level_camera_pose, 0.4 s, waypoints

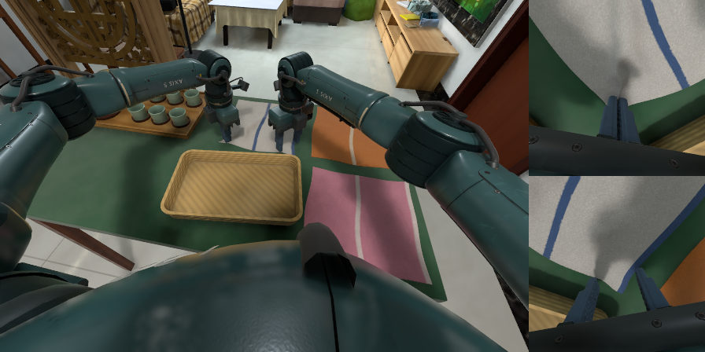R 69 431 461, 1 100 0, 83 -1 56, 52. L -114 443 497, 0 100 0, 56 0 -83, 2. Base. Head 12 52. Camera 456, 0 79 62, 100 0 0
R517608365501600500583499556052 L471611374500600500556500417002 B500500500 E500500

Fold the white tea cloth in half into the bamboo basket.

R518608366501600500583499556052 L472611374500600500556500417004
